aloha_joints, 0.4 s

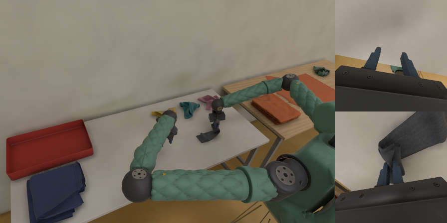R joints 92 28 -112 102 88 -80 -84, 720 -57 869, -7 -18 -98, 37 91 -19, 9. L joints 103 72 -113 119 88 -79 48, 643 421 973, 0 0 -100, 2 -100 0, 50. Torso joints 703. Base. Camera -117 912 1990, 65 -41 -65, -47 -88 9
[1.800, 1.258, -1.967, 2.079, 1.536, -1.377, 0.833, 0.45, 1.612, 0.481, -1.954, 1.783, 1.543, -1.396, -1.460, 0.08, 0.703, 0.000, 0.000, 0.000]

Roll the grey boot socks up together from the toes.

[1.793, 1.256, -1.971, 2.078, 1.529, -1.370, 0.835, 0.45, 1.635, 0.352, -2.015, 1.721, 1.549, -1.541, -1.599, 0.05, 0.708, 0.000, 0.000, 0.000]
